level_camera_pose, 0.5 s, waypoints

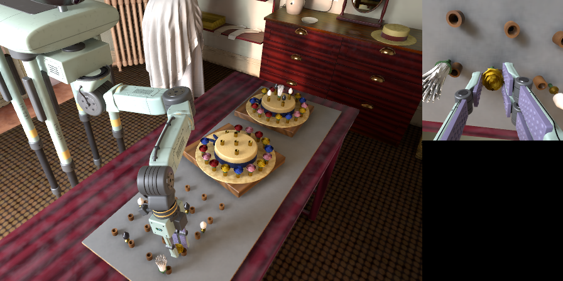R -85 775 492, 15 99 -7, 41 0 91, 25. Base. Camera 1639, 1 63 78, 100 -1 0
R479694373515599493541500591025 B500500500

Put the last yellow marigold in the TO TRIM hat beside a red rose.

R482679383515599493539500592021
